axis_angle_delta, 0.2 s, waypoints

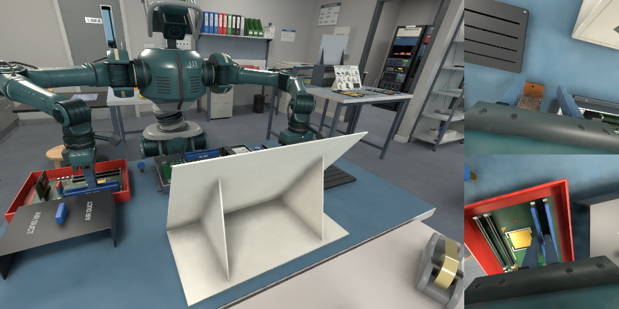R 426 -333 44, 0 0 -100, 100 0 0, 13. L 542 288 56, -1 0 -100, 0 -100 0, 63. Base. Camera 1068 -214 419, -80 40 -44, 43 90 5

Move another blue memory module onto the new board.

right position: 0.0 0.0 -0.6
left position: 0.0 0.0 0.0
base: 0.0 0.0 0.0
